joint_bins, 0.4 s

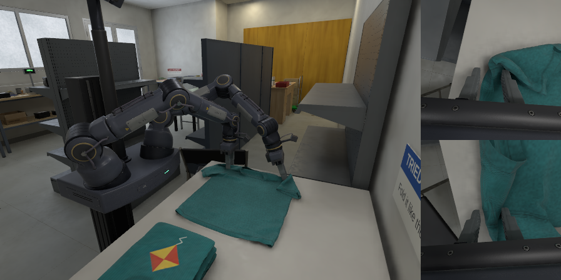R joints -49 81 11 55 -26 63 68, 387 278 828, 0 0 -100, 0 -100 0, 33. L joints 29 57 35 80 -73 43 -135, 640 277 827, 38 0 -93, 16 -99 6, 33. Torso joints 503. Base. Camera 770 -631 1302, -44 83 -33, 89 46 -3

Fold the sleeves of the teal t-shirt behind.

126 129 129 121 129 134 127 76 138 130 146 127 120 139 126 75 128 128 128 128
